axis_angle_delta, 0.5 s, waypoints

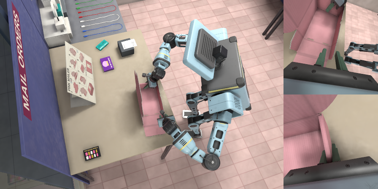R 545 -41 25, 45 7 -89, 19 -98 2, 9. L 418 239 122, 10 -62 -77, -96 -25 8, 30. Base. Camera 601 803 1682, -2 -42 -91, -100 -2 3

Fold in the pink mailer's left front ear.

right position: 0.0 0.0 -0.1; rotation: -0.81 -0.56 -0.16 0.9; gripper: 0.5
left position: -2.4 1.4 -0.7; rotation: 0.79 -0.59 -0.19 16.9
base: 0.0 0.0 0.0
